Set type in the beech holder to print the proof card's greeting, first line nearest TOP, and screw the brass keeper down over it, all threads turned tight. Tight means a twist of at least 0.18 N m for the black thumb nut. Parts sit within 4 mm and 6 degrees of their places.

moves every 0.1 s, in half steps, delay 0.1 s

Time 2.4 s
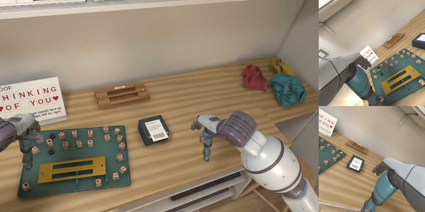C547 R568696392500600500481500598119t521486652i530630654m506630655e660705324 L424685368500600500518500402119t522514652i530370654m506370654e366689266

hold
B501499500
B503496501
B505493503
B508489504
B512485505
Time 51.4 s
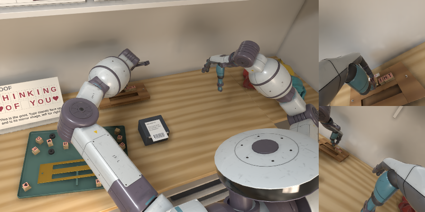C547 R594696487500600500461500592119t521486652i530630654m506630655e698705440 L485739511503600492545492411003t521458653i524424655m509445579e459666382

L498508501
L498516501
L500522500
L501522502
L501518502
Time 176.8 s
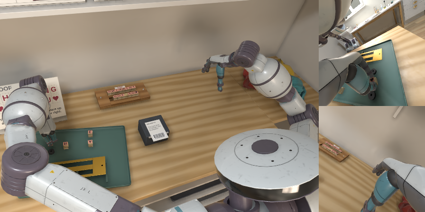C547 R594696487500600500461500592119t521486652i530630654m506630655e698705440 L411749419500600499442501581003t522459653i524425655m509446587e430673342

L500478500
L504454503503498501500m500500496
L509436509503490501500
L520436522502474499500m500500496
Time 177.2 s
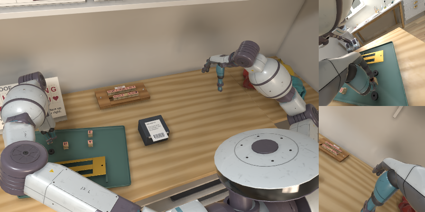C547 R594696487500600500461500592119t521486652i530630654m506630655e698705440 L411743419499600500441500581003t521459653i524425655m509446582e430671341

Re498500501 L532458538500456500500e508486512
L546480557503434501500m500499498e507490514
L557494570504418500500e500502500
L561500574508410498500e493504486
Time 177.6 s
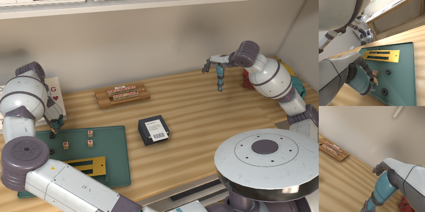C547 R594696487500600500461500592119t521486652i530630654m506630655e698705440 L419735429498600501416498554003t521459653i524425655m509445579e431667342

L563502578510406497500e488500472
L566500579509406496500e486502462
L566500579511406495500e484496454
L566502579513406494500e482498446
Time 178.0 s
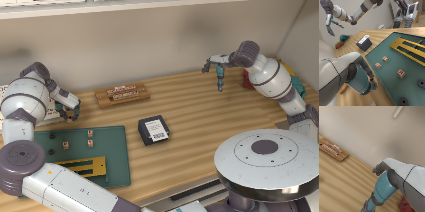C547 R594696487500600500461500592119t521486652i530630654m506630655e698705440 L432735445497600503400497491004t521459653i524425655m509445579e430667339

L565500577513406494500e483502453
L561500573513410494500
L557500570513416496500
L553500561513428496500e505458488
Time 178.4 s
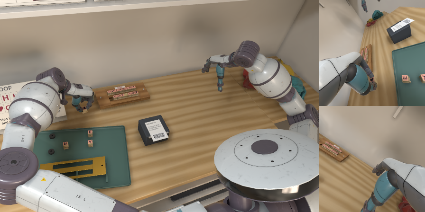C547 R594696487500600500461500592119t521486652i530630654m506630655e698705440 L444735461496600505426501432004t521459653i524425655m509445579e428666332

L548498552513438496500e513446505
L541500547511444495500e524432517
L537502544509448496500e535422530
L533500539507454496500e544416539
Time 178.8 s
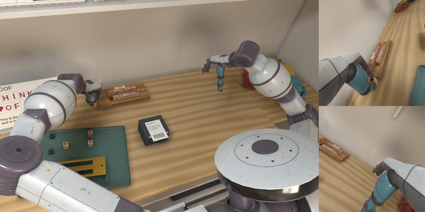C547 R594696487500600500461500592119t521486652i530630654m506630655e698705440 L454735472496599509463507407004t521459653i524425655m509445579e431655334

L529500532508462498500
L526500530506464499500e556420546
L525500528505466497500e557430548
L526502530504466498500e552448546
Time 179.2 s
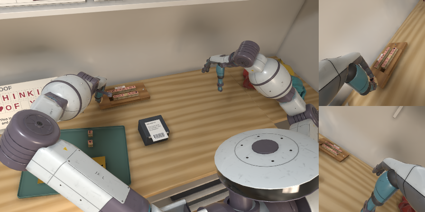C547 R594696487500600500461500592119t521486652i530630654m506630655e698705440 L460735479495599511491511401004t521459653i524425655m509445579e441639343

L527502531504462498500e534480541
L529502537505458497500e513514536
L530500539507456496500e499538534
L530502539507456496500e494554537
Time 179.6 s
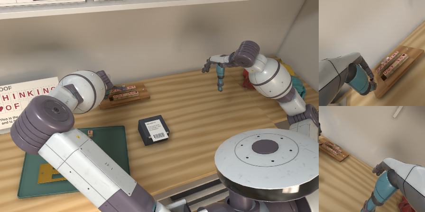C547 R594696487500600500461500592119t521486652i530630654m506630655e698705440 L465735486495599513518514403004t521459653i524425655m509445579e447634351

L527508536505458497500e497554539
L523516529504466498500e502550539
L515520517504480498500e499538525
L505520506502492499500e495530513
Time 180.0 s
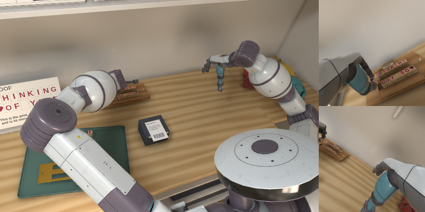C547 R594696487500600500461500592119t521486652i530630654m506630655e698705440 L471737492494599514544515412004t521459653i524425655m509445579e447644359

L500512500e495516503
L500504500501500502500e497512504
Le499506503
hold
